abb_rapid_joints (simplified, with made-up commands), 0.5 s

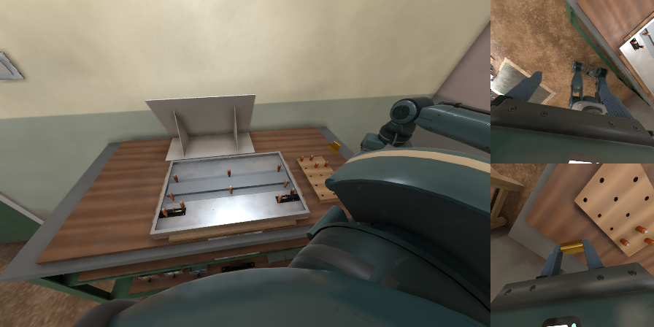R joints 85 129 -91 105 91 -84 -138, 140 -621 103, 1 0 -100, 91 41 0, 40. L joints 150 55 -113 110 -49 105 -126, 333 249 372, 0 0 -100, 0 -100 0, 110. Torso joints 391. Base. Head -39 42. Camera 94 -52 486, 58 -47 -67, -63 -78 0
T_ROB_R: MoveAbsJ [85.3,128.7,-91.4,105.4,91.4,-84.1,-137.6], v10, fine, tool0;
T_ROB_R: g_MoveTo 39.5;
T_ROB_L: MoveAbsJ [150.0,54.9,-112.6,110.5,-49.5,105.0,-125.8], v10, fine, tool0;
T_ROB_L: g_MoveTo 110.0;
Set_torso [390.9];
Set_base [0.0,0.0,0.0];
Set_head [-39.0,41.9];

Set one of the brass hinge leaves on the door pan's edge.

T_ROB_R: MoveAbsJ [83.9,122.4,-88.7,111.8,91.8,-84.7,-111.7], v150, fine, tool0;
T_ROB_R: g_MoveTo 29.6;
Set_head [-38.9,41.8];
